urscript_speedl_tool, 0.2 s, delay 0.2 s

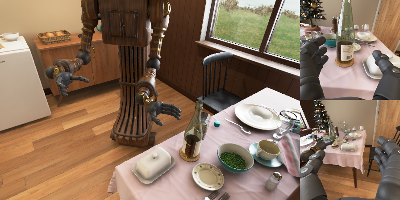R -360 459 825, 77 -2 -64, -64 1 -77, 110, tips 0 -65 145, 23 63 147, 0 63 147, -23 63 146. L 107 579 722, 61 -2 -80, -80 0 -61, 100, tips 0 60 144, 23 -58 147, 0 -58 146, -23 -58 146. Camera 715, 1 55 84, 100 -2 0

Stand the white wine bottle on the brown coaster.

speedl(in_tool([0.000, 0.000, 0.000, 0.00, 0.00, 0.00]), a=5) # right
rq_move(31) # right
set_thumb([0.000, 0.000, 0.000]) # right
set_index([0.000, 0.000, 0.000]) # right
set_middle([0.000, 0.000, 0.000]) # right
set_ring([0.000, 0.000, 0.000]) # right
speedl(in_tool([-0.002, 0.007, 0.003, 0.00, 0.00, 0.00]), a=5) # left
rq_move(50) # left
set_thumb([0.000, 0.000, 0.000]) # left
set_index([0.000, 0.000, 0.000]) # left
set_middle([0.000, 0.000, 0.000]) # left
set_ring([0.000, 0.000, 0.000]) # left
